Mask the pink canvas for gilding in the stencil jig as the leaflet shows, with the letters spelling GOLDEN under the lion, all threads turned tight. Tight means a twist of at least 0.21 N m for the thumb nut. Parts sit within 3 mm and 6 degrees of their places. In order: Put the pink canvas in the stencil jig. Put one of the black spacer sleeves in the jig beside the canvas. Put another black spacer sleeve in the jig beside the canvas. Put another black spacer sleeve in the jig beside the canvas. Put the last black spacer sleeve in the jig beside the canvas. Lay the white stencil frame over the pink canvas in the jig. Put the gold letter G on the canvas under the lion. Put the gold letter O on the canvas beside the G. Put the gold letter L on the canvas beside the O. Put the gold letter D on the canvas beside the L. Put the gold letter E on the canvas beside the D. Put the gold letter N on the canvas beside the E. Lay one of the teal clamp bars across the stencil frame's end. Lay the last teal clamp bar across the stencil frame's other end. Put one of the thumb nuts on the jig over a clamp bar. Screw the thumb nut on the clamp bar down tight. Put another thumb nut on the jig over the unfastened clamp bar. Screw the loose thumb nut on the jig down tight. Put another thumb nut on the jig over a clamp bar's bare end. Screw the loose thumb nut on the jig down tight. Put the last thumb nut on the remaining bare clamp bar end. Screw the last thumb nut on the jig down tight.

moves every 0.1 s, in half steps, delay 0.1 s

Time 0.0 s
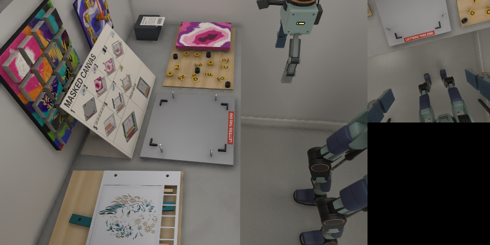C552 R562626395500600500512500599138e644526385

hold
B500498500
B500492500
B500485500
B499478500
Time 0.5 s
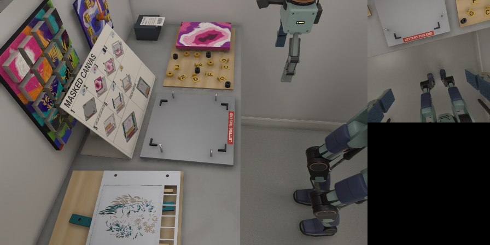C552 R562626398500600500512500599138e645526388

B499472500
B499468501
B499468501
B499469500
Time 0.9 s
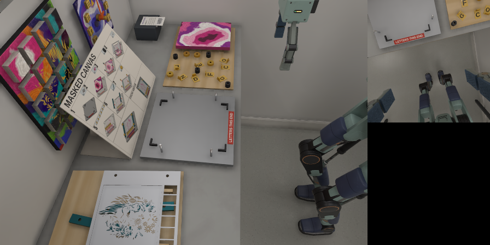C552 R564626411500600500512500599138e646526401

B500471500
B500476500
B500482500
B499490500
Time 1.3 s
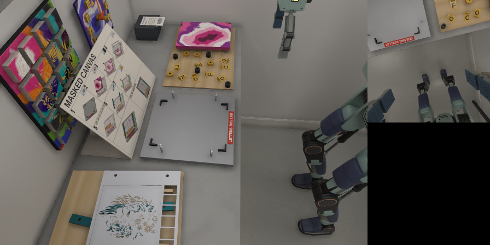C552 R566626422500600500512500599138e648526412

hold
hold
hold
hold
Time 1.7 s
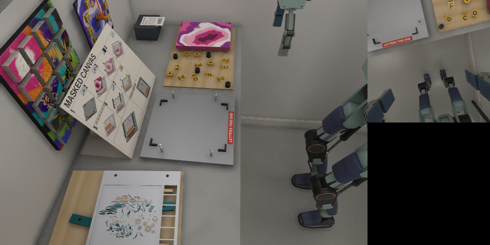C552 R566626422500600500512500599138e648526413

hold
R499512523509490508460
R499524549519480519460
R502536572522476521460
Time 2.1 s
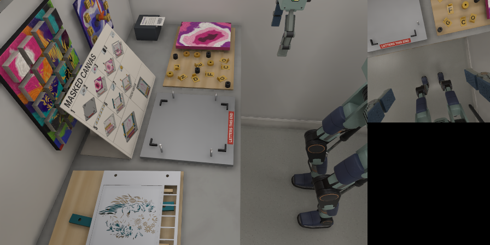C552 R566629427494600506505494600128e651525412

R500542585523474519460
R497546591524472518460
R499544592526472519460
R500544593526470519460
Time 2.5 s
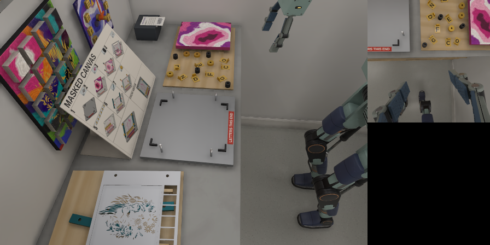C552 R566638447477595521486476596072e654525412

R500546593524468518460
R499548592524466515500
R499546592524466515500
R499546594524468515500
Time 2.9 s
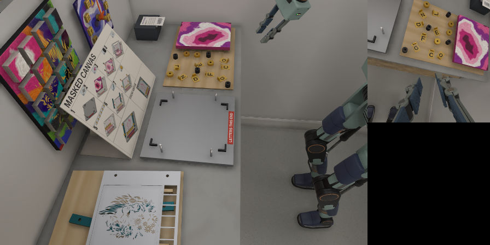C552 R565648466460587528467457584032e649526418

R499546594523468517500
R498544596521468518500
R500544597521470518500e456534584
R499546594522472521500
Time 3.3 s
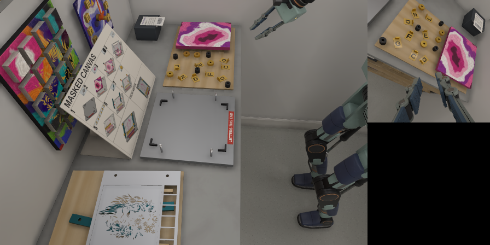C552 R565658487443576530456440567032e642531434

R499546592522472521500
R501546595524472522500
R501546595524474525500
R499546594526476526500
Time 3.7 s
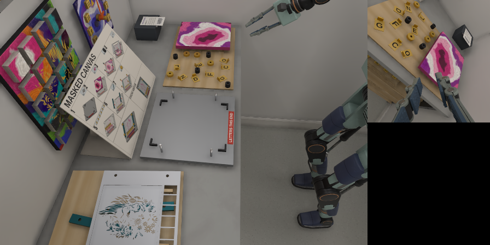C552 R565668507425560528456423546032e633545456

R499546592528474527500
R497548583531474527500
R495550568531474527500e508620595
R489548543529472525500
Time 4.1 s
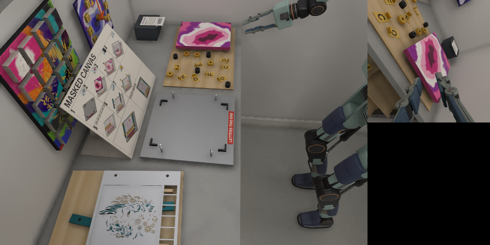C552 R565679524410539521465408519032e633569479

R487542520525474523500
R491524506516484515500
R497508501
hold
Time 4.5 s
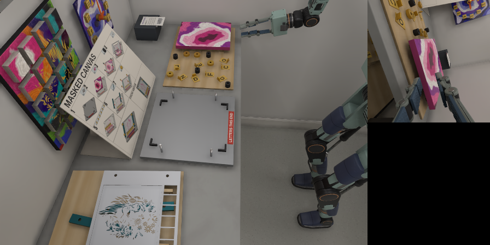C552 R563684527404525513475403503032e634584487

hold
R481516507
R465530514
R458532514
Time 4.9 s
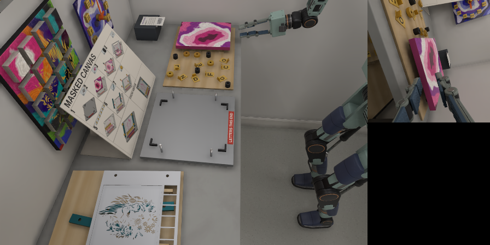C552 R559687528404526513475403504032e632587487

R459524512
R464516508501500498500
R470510507
R471504505
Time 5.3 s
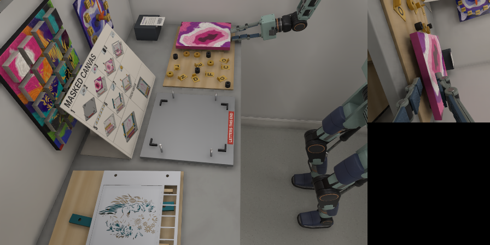C552 R551691530404526513474403503032e628592487

R471504505
R482502503
R494500501500502500495
R503496499501502506500
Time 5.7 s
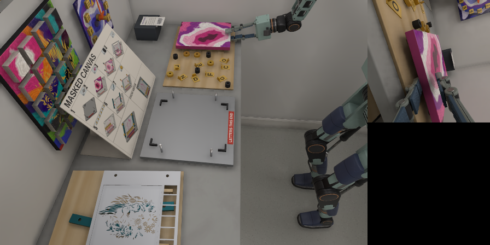C552 R547692531404526514474403504030e627593487

R503494499502500511491
R504488500502500515500
R504482500502500520500
R503484499503500518500
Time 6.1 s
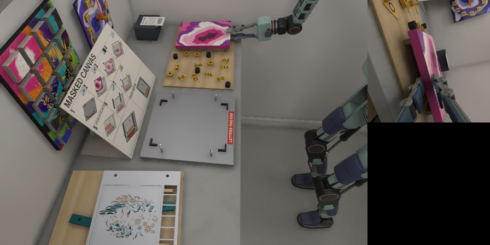C552 R548689530402515514485401502021e629597489

R502490501503500514500
R500494500
hold
hold
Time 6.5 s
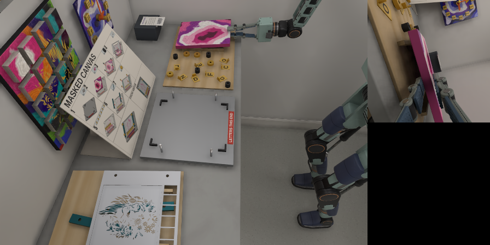C552 R548688531401509514491400501021e630600490

R500500500500500500479
hold
hold
hold
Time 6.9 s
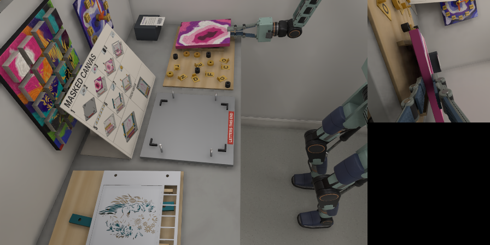C552 R548688531401509514491400501015e630600490

R500496500
R501476498
R500454496
R497442482
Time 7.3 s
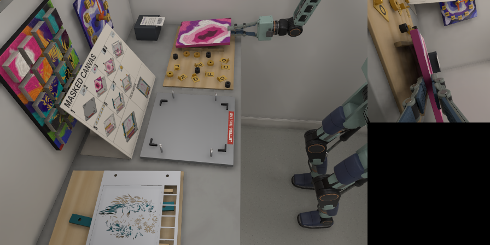C552 R548683530402510515490401501014e630595489

R494444465
R490462437
R488482414e492472486
R485496400
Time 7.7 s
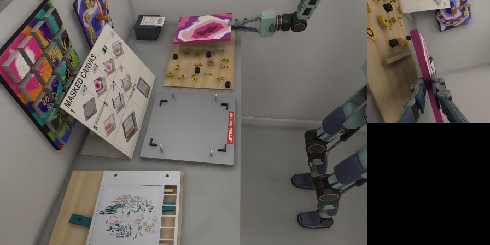C552 R546675517402510515490401501014e629584485

R486498399502498504500
R486498399
R487500402
R485500400
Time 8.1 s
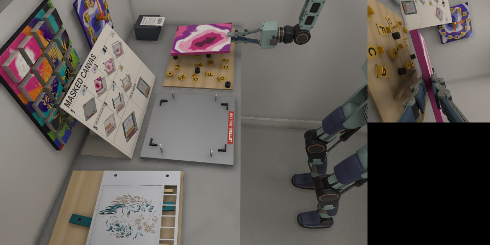C552 R543675496402509515491400500014e624581481

R486498399
R486498399502498501500e474506486
R487500402
R486500399
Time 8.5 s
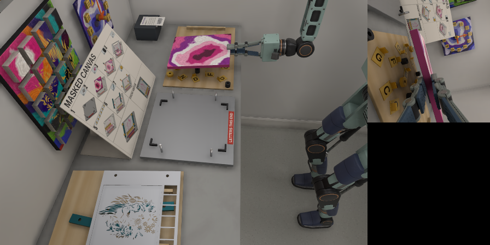C552 R540675474402509516490400499014e617582477

R486500399501498503500
R488500400502496504500e459526479
R487500402e461528480
R485498400e458530473
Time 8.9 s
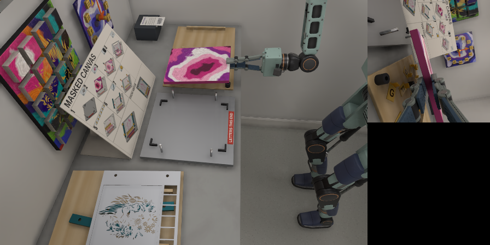C552 R537675452401508515491400498014e608586472

R486498399e453532466
R486500399501498503500e451536462
R486498399e454538461
R486498399502498504500e452540456
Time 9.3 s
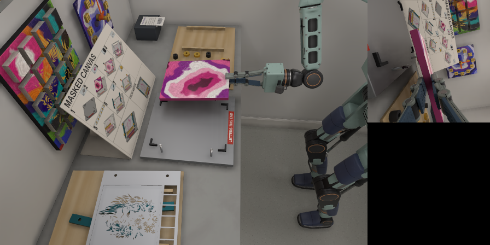C552 R534675430401508515492400498014e598593464

R487498402e455538452
R487500402e457538449
R487500402e458538443
R489502410502498501500e464538444
